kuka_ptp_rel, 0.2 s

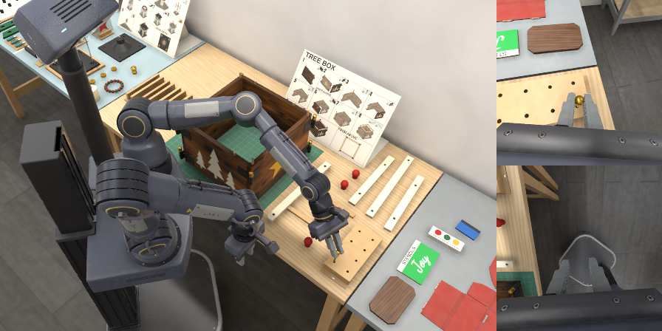R joints -9 0 -15 129 -26 51 58, 302 -275 233, 0 0 -100, -75 -67 0, 30. L joints -13 88 41 53 -56 34 -16, 596 -243 94, 23 -57 -79, -93 -38 0, 13. Torso joints 586. Base. Camera 182 -854 1313, 14 63 -77, 98 -20 1

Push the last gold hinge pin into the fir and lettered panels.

R: PTP_REL {A1 -0.03, A2 -0.03, A3 0.03, A4 0.03, A5 -0.02, A6 0.01, A7 0.07}
L: PTP_REL {A1 0.47, A2 -5.49, A3 -0.21, A4 5.01, A5 0.85, A6 0.99, A7 2.38}
L: GRIP(0.0)
